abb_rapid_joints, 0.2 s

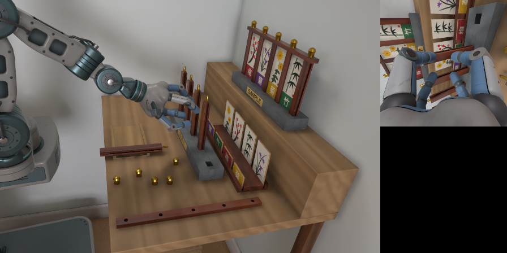R joints 85 -99 0 135 16 -16 -121, 566 -140 177, 89 -6 -45, -26 74 -62, 50, tips 0 -35 157, 35 0 157, 0 34 158, -35 0 157. Torso joints 491. Base. Camera 250 -878 595, 35 79 -50, 93 -36 9
MoveAbsJ [85.4,-99.0,-0.5,134.6,16.1,-15.9,-121.1], vmax, fine, tool0;
g_MoveTo 50.3;
Set_thumb [0.0,-34.8,157.0];
Set_index [35.2,0.0,157.0];
Set_middle [0.0,34.5,157.6];
Set_ring [-34.9,0.0,157.2];
Set_torso [490.9];
Set_base [0.0,0.0,0.0];

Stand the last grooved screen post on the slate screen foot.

MoveAbsJ [83.5,-97.4,-3.1,130.8,14.1,0.2,-122.7], vmax, fine, tool0;
Set_thumb [0.0,-34.9,157.0];
Set_index [35.0,0.0,157.0];
Set_middle [0.0,34.4,157.6];
Set_ring [-35.2,0.0,157.4];
Set_base [-0.1,0.0,0.0];
